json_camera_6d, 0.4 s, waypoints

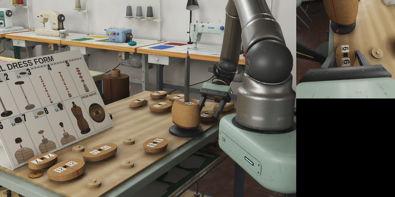R 218 57 1469, -42 84 -35, -80 -16 58, 67. Base. Camera 492, -1 -96 -27
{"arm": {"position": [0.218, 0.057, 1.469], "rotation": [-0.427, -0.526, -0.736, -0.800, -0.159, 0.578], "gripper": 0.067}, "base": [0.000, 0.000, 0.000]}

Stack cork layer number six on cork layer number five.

{"arm": {"position": [0.218, 0.047, 1.466], "rotation": [-0.428, -0.525, -0.736, -0.800, -0.159, 0.578], "gripper": 0.059}, "base": [0.000, 0.000, 0.000]}
